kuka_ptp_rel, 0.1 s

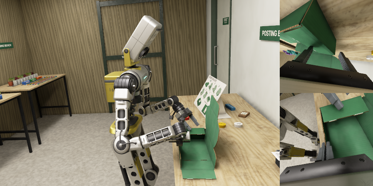R joints -3 27 -7 113 73 -94 108, 312 -138 866, -9 71 -70, 99 12 -1, 3. L joints -7 7 -29 126 2 -71 3, 389 34 891, 62 -37 -70, 48 88 -3, 85. Torso joints 468. Base. Camera 420 -1305 1476, -25 93 -25, 97 24 -8

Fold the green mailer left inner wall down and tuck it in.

R: PTP_REL {A1 -0.05, A2 0.04, A3 0.07, A4 -0.03, A5 0.08, A6 0.01, A7 -0.09}
R: GRIP(0.0)
L: PTP_REL {A1 0.87, A2 1.45, A3 -1.32, A4 -0.03, A5 -0.12, A6 0.13, A7 2.11}
L: GRIP(85.0)
